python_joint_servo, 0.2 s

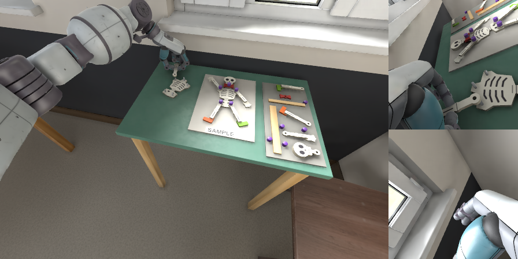R joints 88 106 -42 133 -125 62 -25, 637 -531 318, 83 29 -48, 14 -94 -32, 119, tips 21 -14 152, 30 130 154, 6 130 154. L joints 111 27 -71 57 105 -72 -62, 925 100 21, 0 -3 -100, -8 100 -3, 0, tips 24 -44 132, 27 -73 134, 9 -56 79. Torso joints 275. Base. Camera 252 2 474, 59 1 -81, 2 -100 0
right.servo_j([1.531, 1.858, -0.738, 2.316, -2.174, 1.087, -0.438])
right.gripper.move(0.119)
right.move_thumb(0.021, -0.014, 0.152)
right.move_index(0.030, 0.130, 0.154)
right.move_middle(0.006, 0.130, 0.154)
left.servo_j([1.932, 0.470, -1.234, 1.000, 1.840, -1.260, -1.087])
left.gripper.move(0.000)
left.move_thumb(0.024, -0.044, 0.132)
left.move_index(0.027, -0.073, 0.134)
left.move_middle(0.009, -0.056, 0.079)
torso.move(0.275)
base.move(0.000, 0.000, 0.000)

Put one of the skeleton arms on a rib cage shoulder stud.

right.move_middle(0.006, 0.130, 0.155)
left.servo_j([1.907, 0.514, -1.228, 1.074, 1.816, -1.188, -0.986])
left.move_thumb(0.025, -0.050, 0.129)
left.move_index(0.028, -0.067, 0.132)
left.move_middle(0.009, -0.055, 0.079)
